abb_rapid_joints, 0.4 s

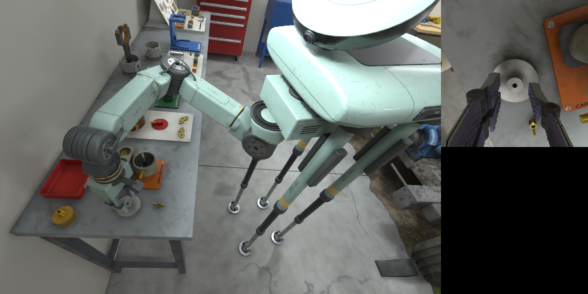R joints 45 107 -79 107 -71 95 -83, 676 91 933, 0 0 -100, -54 -84 0, 36. Torso joints 607. Base. Camera 529 386 1500, -24 -60 -77, -96 25 11
MoveAbsJ [45.0,106.6,-79.0,107.3,-71.0,95.2,-82.6], vmax, fine, tool0;
g_MoveTo 35.6;
Set_torso [607.0];
Set_base [0.0,0.0,0.0];

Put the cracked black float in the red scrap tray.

MoveAbsJ [48.1,112.0,-70.3,103.0,-63.7,102.8,-85.6], vmax, fine, tool0;
g_MoveTo 16.6;
Set_base [-0.1,0.0,0.0];
